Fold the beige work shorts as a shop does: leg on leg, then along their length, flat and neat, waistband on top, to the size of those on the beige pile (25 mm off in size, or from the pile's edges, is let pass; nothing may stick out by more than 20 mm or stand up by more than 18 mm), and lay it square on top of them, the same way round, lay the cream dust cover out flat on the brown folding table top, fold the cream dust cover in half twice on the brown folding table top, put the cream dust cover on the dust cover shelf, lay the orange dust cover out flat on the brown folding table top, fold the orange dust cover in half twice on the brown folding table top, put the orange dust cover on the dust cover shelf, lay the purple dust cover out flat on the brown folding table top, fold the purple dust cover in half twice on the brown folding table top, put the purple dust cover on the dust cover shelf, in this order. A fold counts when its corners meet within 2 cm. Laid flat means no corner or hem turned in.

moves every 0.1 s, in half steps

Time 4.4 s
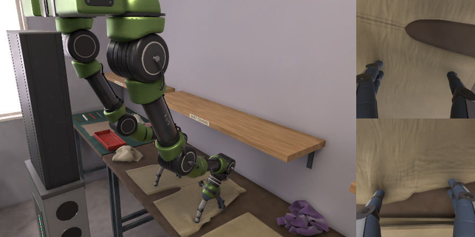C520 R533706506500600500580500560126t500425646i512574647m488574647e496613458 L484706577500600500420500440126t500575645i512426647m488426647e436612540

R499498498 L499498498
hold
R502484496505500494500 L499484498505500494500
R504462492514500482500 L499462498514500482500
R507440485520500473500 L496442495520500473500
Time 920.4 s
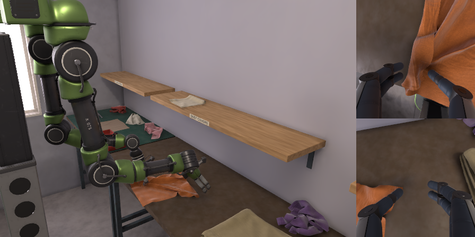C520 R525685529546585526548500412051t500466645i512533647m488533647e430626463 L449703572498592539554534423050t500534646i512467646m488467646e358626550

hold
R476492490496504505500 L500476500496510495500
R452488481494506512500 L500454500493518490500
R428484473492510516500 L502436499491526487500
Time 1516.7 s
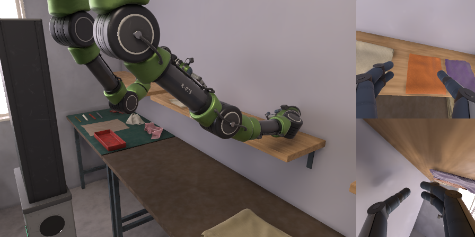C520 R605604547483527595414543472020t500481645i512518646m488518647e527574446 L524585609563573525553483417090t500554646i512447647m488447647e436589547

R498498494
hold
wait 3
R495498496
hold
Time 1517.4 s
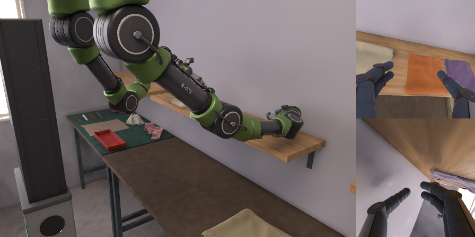C520 R606604547483527595414542472020t500481645i512518646m488518647e528574446 L524585609563573525553483417090t500554646i512447647m488447647e436589547

hold
hold
L528506477506502505500t500497500i500504500m500503500
L560512457513504511500t500489500i500511500m500511500
L589518438519506516500i500512500m500511500
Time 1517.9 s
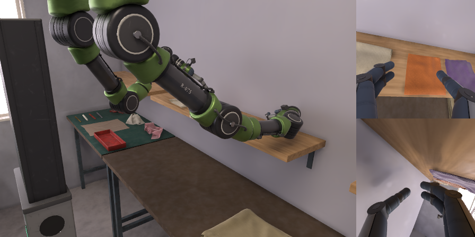C520 R605604547483527595414543472020t500481645i512518646m488518647e527574446 L527586607562574526553486416083t500550646i512451647m488451647e438589546

L600520430521506519500t500489500i500512500m500511500
L602520426521506519500t500489500i500512500m500512500
L601520424521506519500t500489500i500511500m500512500
L598522427521506519500t500496499i500503499m500503499
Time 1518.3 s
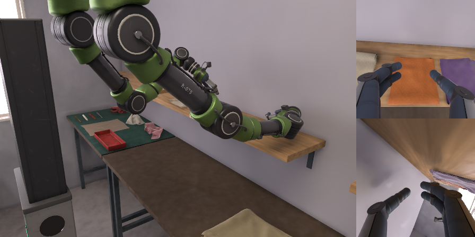C520 R606604547483527595414542472020t500481645i512518646m488518647e527574446 L543590596555577533551501414054t500536646i512466647m488465647e447587541

L599520428522506516500t500497500i500503500m500503500
L599520428522508516500t500496499i500503500m500503500
L599520428520508518500t500490498i500508499m500508499
L599522428521508519500t500497500i500502500m500502500
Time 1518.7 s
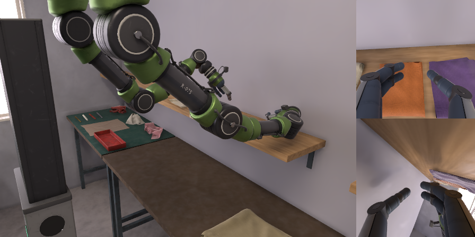C520 R605604547483527595414542472020t500481645i512518646m488518647e527574446 L558593586549578540547515413043t500530645i512470646m488470646e457583535

L599522428521506519500t500501500
L599522428521506519500t500504501
L597522430520506518500
L584526439515506511500i500499500
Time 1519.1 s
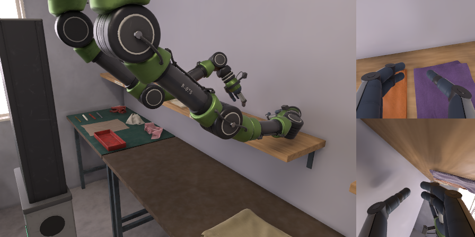C520 R606604547483527595414542472020t500481645i512518646m488518647e527574446 L574597575541578547541530414044t500531645i512470646m488470647e468576530

L567530449509504506500
L553532461
L547534466
L547534469
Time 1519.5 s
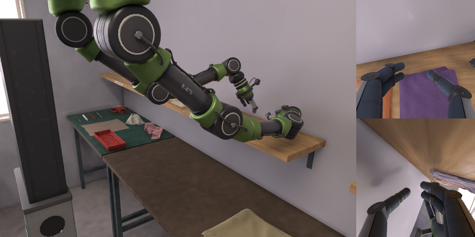C520 R606604546483527595414542472020t500481645i512518646m488518647e527574446 L585602568540577550539535415045t500532645i512470646m488470647e475571527

L544534468
L531532475
L515530484
L504526492
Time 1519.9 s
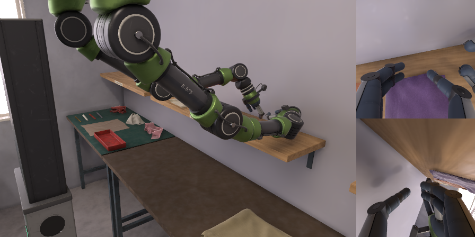C520 R606604546483527595414542472020t500481645i512518646m488518647e527574446 L591608564540577550539535415045t500532645i512470646m488470647e479567525

L498524497
L497522500
L497518500
L497514500
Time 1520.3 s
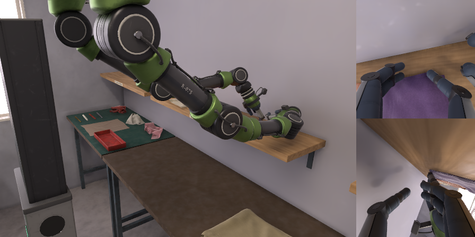C520 R606604546483527595414542472020t500481645i512518646m488518647e527574446 L591612564540577549539534415045t500532645i512470646m488470647e479567525

L496512498
hold
L494504499
L492504499
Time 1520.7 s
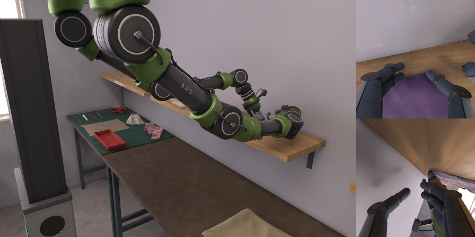C520 R606604546483527595414542472020t500481645i512518646m488518647e527574446 L591613564541577549539534415044t500531645i512470646m488470647e479567525

L490502497
L489502495
L488502494
L488502494
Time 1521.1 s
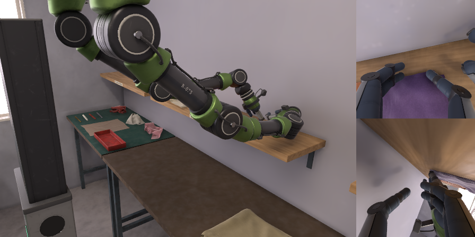C520 R606604546483527595414542472020t500481645i512518646m488518647e527574446 L591613563541577549539534415044t500530645i512470646m488470647e478568524

L485502493t500502501
L485502493t500503501
L485502493
hold
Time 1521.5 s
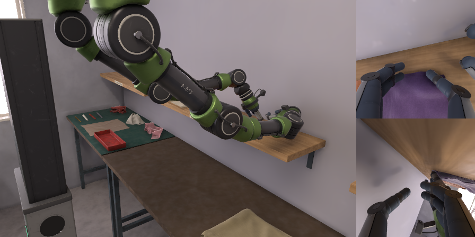C520 R606604546483527595414542472020t500481645i512518646m488518647e527574446 L589613562541577549539534415044t500531646i512470646m488470647e476570524

hold
Lt500503500
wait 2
L494500499t500503500
L494496499t500504500
L494494499
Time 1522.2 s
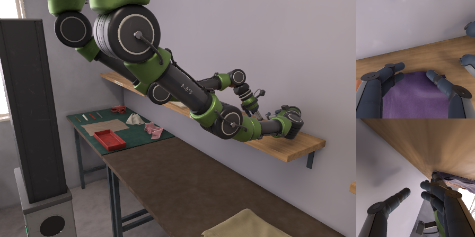C520 R606604546483527595414542472020t500481645i512518646m488518647e527574446 L589613562541577549539534415045t500532645i512470646m488470647e476571524

L496490498
L496482498
L497474500t500499500
L497468500t500498500
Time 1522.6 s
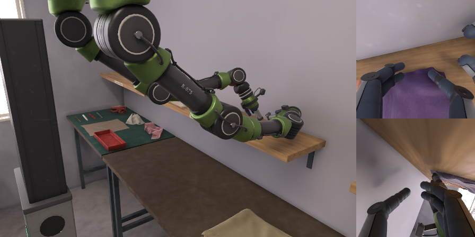C520 R606604546483527595414542472020t500481645i512518646m488518647e527574446 L589611562540577549539534415048t500534645i512470646m488470647e476570524

L496466501t500497500
L496466501
L491466501
L473468507
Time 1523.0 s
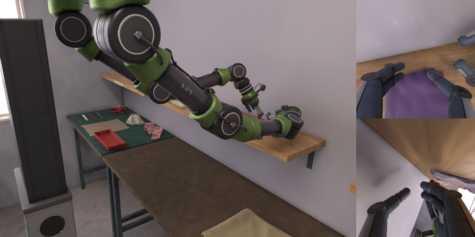C520 R606604546483527595414542472020t500481645i512518646m488518647e527574446 L589606562540577549539534415045t500532645i512470646m488470647e477570524

L448470513
L430472519
L424476521
L440482516
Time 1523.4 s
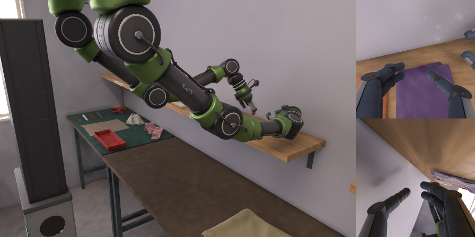C520 R606604546483527595414542472020t500481645i512518646m488518647e527574446 L580602565541577549539534414045t500532645i512470646m488470647e471576524

hold
hold
hold
L497500500
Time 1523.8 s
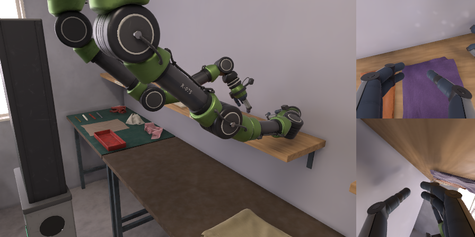C520 R605604547483527595414542472020t500481645i512518646m488518647e527574446 L576601566541577549539534414045t500532645i512470646m488470647e469578525

hold
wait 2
L496498501
L496498501
L496498501
